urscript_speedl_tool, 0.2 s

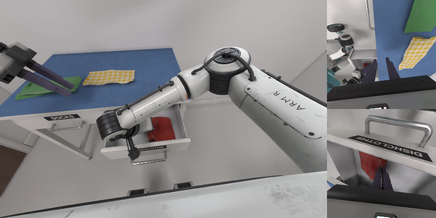R -69 473 255, 24 87 44, -94 31 -11, 4. L -367 289 325, 48 87 13, -25 0 97, 33. Base. Head -7 52. Camera 1148, 0 78 62, 100 0 0

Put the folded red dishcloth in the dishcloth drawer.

speedl(in_tool([0.003, 0.016, 0.016, 0.00, 0.00, 0.00]), a=5) # right
rq_move(247) # right
speedl(in_tool([0.000, 0.000, 0.000, 0.00, 0.00, 0.00]), a=5) # left
rq_move(190) # left
set_base([0.000, 0.000, 0.00])
set_head([0.00, 0.00])
